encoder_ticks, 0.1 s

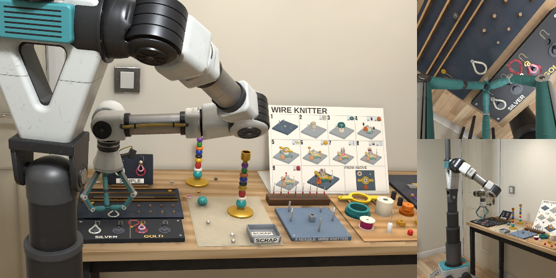R joints 51 32 -101 124 44 -84 -106, 330 -17 22, 1 2 -100, -92 -40 -2, 14, tips 0 -13 167, 12 7 166, -13 6 167. Torso joints 521. Base. Camera -911 -409 720, 94 9 -33, 12 -99 7
2630,2413,897,3458,2545,1098,844,14,0,-13,167,12,7,166,-13,6,167,521,0,0,2048

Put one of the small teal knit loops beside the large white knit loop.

2667,2411,816,3502,2525,1131,624,0,0,-10,165,10,4,165,-9,5,165,521,0,0,2048
